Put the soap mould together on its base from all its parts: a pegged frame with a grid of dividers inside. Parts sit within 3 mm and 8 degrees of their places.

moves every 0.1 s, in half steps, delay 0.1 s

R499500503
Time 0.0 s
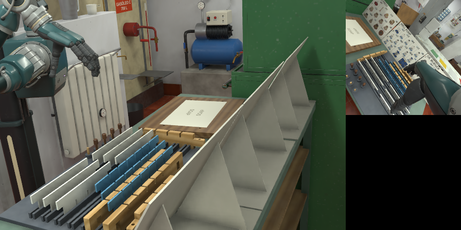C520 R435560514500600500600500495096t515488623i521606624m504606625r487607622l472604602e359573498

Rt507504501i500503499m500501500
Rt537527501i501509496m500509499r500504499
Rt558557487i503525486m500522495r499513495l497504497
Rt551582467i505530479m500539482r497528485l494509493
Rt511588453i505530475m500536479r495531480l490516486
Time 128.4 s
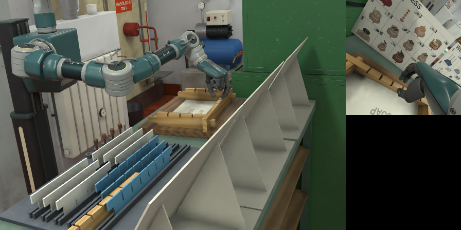C520 R538612615502600501592499461021t515529624i524565625m506565625r490541563l479539558e453579569

R449466405500502500500e458494408
R445486398500502500500r500499501e449506407
R445496398r500499501e442510409
R445498398e437508415
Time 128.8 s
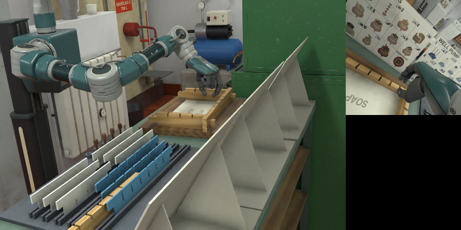C520 R528606595502600501592498460021t515529624i524565625m506565625r490541565l478539560e445577551

R445498400500502500500e433508421
R445500400e431506428
R445500400e426504431
R445498398e421500435
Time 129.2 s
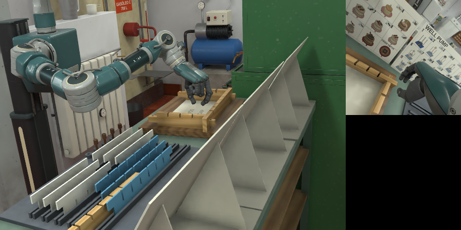C520 R517606574503600501591498459021t515529624i524565625m506565625r490540566l478539560e432578534

R443498399499502503500e418498440
R443498399e416498447
R445498398e413496452
R445500398e411494457
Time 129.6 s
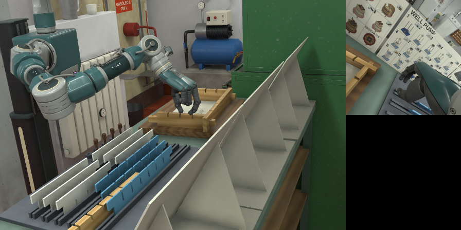C520 R506606553502600500591498459021t515529624i524565625m506565625r490540566l478539560e415578522

R445498398500502500500e413490463
R443498401e410488468
R443498401
R445498400
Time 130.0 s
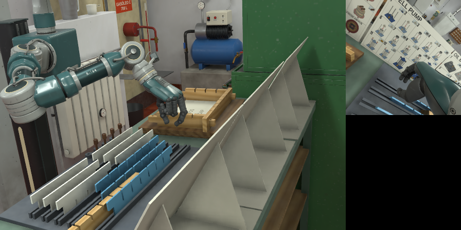C520 R495606531502600501591499458021t515529624i524565625m506565625r490540566l478539560e397576514

R445500400
R445500398500502500500
R443498399
R443498401
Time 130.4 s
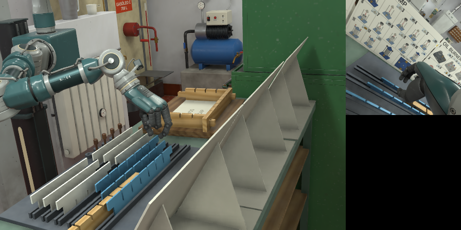C520 R485606513502600501590499457021t515529624i524565625m506565625r490540566l478539560e381574510

R443498401
R443500401
R443498401
R443498401500502500500
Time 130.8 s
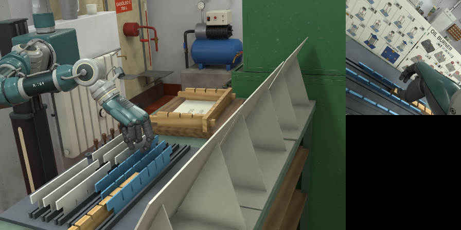C520 R473606489502600501590498457021t515529624i524565625m506565625r490540566l478539560e369571510

R445498400
R446500402
R443500401
R444508402
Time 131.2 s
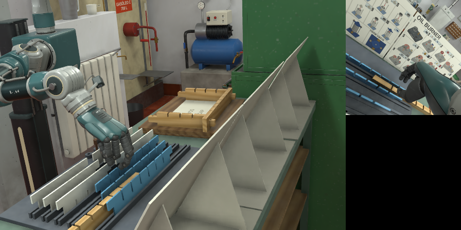C520 R462606467502600501590499456021t515529624i524565625m506565625r490540566l478539560e364569510

R447518406500502500500
R457534423
R473546454
R488542481
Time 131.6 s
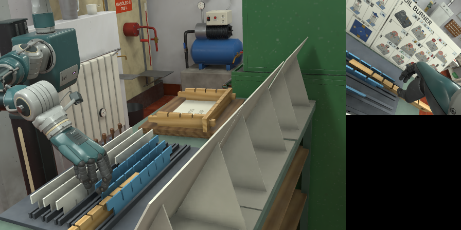C520 R452611449502600501589499455021t515529624i524565625m506565625r490540566l478539560e365570510

R495522497
R499504503
hold
hold
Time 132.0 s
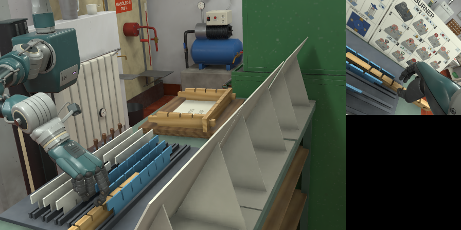C520 R451616447502600500589499455021t515529624i524565625m506565625r490540566l478539560e365571510

hold
R499512503e504496499
R499528503498500501500
R499536503
R499536504
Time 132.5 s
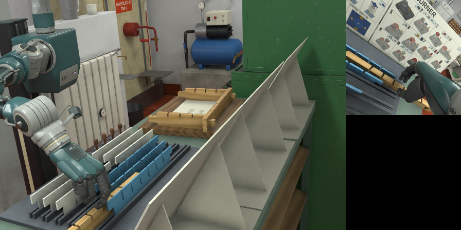C520 R452619447502600500589498455021t515529624i524565625m506565625r490540566l478539560e365570510

R499522504
hold
hold
Rt500502500i500497500m500498500
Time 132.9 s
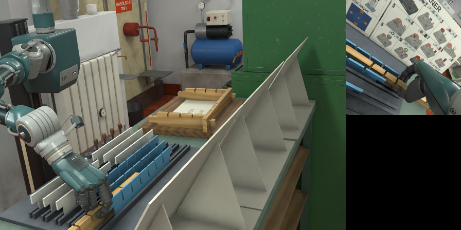C520 R452624447502600500589499455021t515529624i524565625m506565625r490540566l478539560e366571510

Rt500504500i500495500m500496500
Ri500495500
Rt500503500i500495500m500496500
Rt500503501m500496501
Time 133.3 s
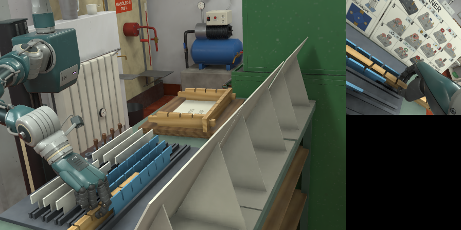C520 R452624447501600500589499455014t515532624i524561626m506561625r490540566l478539560e365571510

Rt500499500i500500499m500496500
R499498503501500502500t500501499i500498499m500500499
Rt501512496i499493498m500496497r500500499l501500499
Rt503523492i498488496m499491495r500500497l501500497
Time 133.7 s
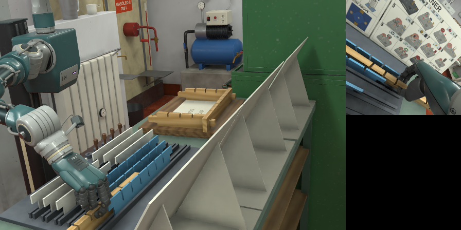C520 R452624447501600500589499455013t515532624i524560625m506560625r490540566l478539560e366571510

Rt503528489i497485495m499488495
Ri497485494m499488494r500500497
Rr500500497l501500497
Rm500488494
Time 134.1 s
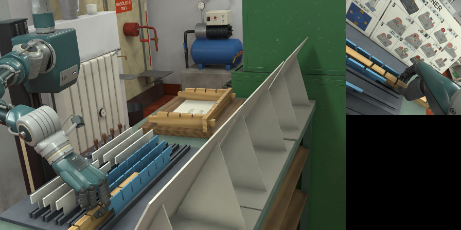C520 R452624447501600500589500455009t515534624i524558626m506559625r490540562l479539557e366571510

Rr500500497
Rr500501497l500500498
hold
Rr500501498l500500498
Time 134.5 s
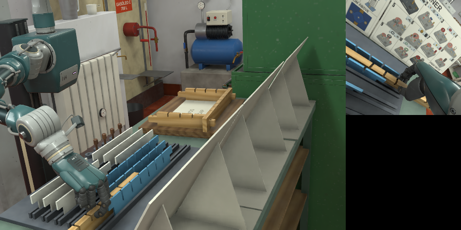C520 R452624447501600500589500455009t515534624i524558625m507559625r490540559l479539554e366571510

hold
R499496504
Rr500501499l500501499
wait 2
R497468505t504526489r499501499l500501499
R497438505
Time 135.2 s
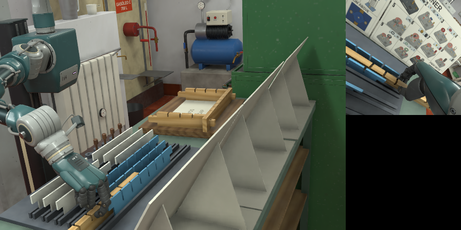C520 R452624447500600500589500455009t515534624i524558625m507559625r490542557l478540552e366571510

R497406505
R504394505
R530400509
R562420516500502500500
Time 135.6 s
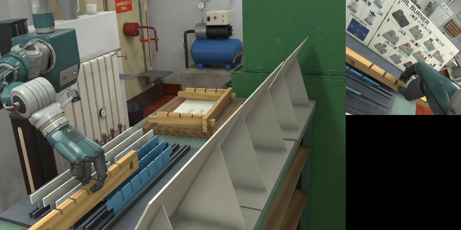C520 R452605447501600500589499455009t515534624i524558625m507559625r490542556l478541551e367569510

R589452524
R603478532500502500500
R601494548500502500500
R592496565500504500500
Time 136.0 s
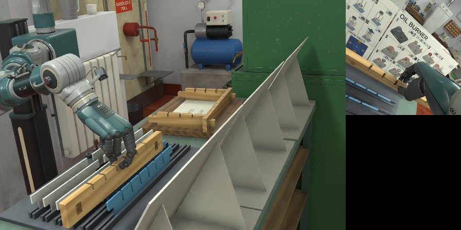C520 R471597452501600500589499454009t515534624i524558625m507559625r490542556l478541551e383569510

R575496583e533504506
R562496596498502501500e518500503
R546496605497502499500
R537496610
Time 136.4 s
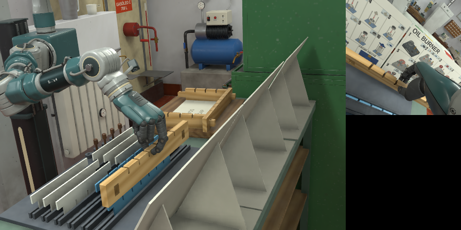C520 R486597469500600500588500452009t515534624i524558625m507559625r490542556l478541551e390569511

R525496612500502500500
R517498614500504500500
R510496617
R505496616
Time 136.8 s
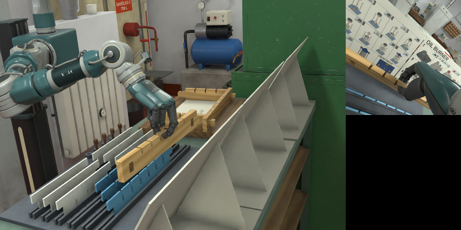C520 R491597492501600499587498450009t515534624i524558625m507559625r490542556l478541551e389571511

R501496615
R497498616500502500500e509498501
R493498618
R491496618
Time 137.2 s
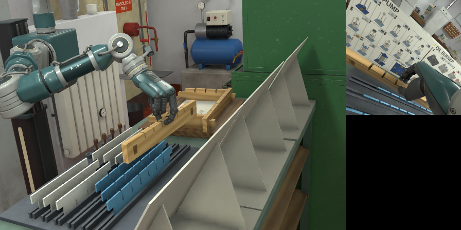C520 R491597516502600499586498449009t515534624i524558625m507559625r490542556l478541551e390571511

R489496619
R489498617501502502500
R484498616
R484498616500502500500
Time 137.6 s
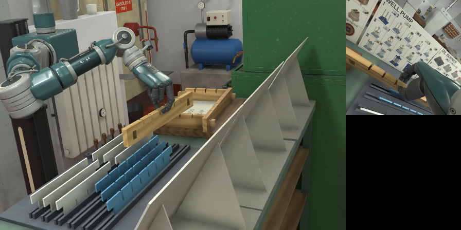C520 R488597539501600500586499449009t515534624i524558625m507559625r490542556l478541551e395572513

R482496615e552500519
R481498617e557498522
R478498616e563498528
R479500612e564490530
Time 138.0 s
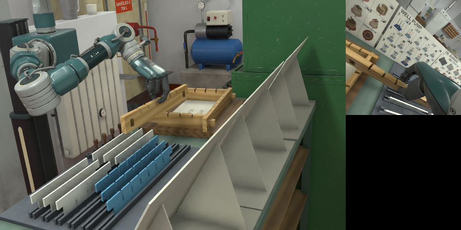C520 R484597563501600500586499448009t515534624i524558625m507559625r490542556l478541551e406572516

R482496594500502500500e555470527
R483496572e540458521
R490496541e520472510
R495498516e505488503
